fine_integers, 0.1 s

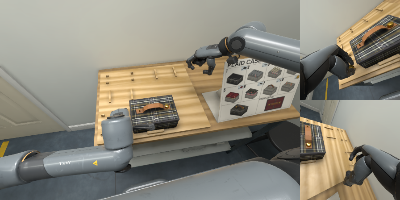R 528 -328 212, 0 0 -100, 76 65 0, 21, tips 17 20 108, 26 72 109, 6 44 74, -13 40 66. L 374 24 120, -4 0 -100, -100 -8 4, 11, tips 16 -33 123, 25 -60 125, 6 -60 125, -13 -41 61. Base. Head -13 55. Camera 121 -16 651, 56 -13 -82, -22 -98 0
52775,-32793,21167,13183,28500,50,2121,1741,2030,10802,2629,7247,10945,560,4355,7443,-1308,3983,6621,37387,2383,11980,22878,-21168,-493,1072,1650,-3270,12315,2463,-5959,12462,560,-6025,12453,-1334,-4142,6080,0,0,0,-2222,9602

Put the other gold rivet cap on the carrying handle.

52775,-32795,21166,13184,28498,50,2143,1750,2037,10802,2623,7253,10940,560,4357,7455,-1331,4020,6555,38113,1815,14234,23046,-21041,-526,0,1684,-3674,12213,2464,-5759,12431,560,-5845,12395,-1321,-4152,6081,5,-1,-3,-2208,9601
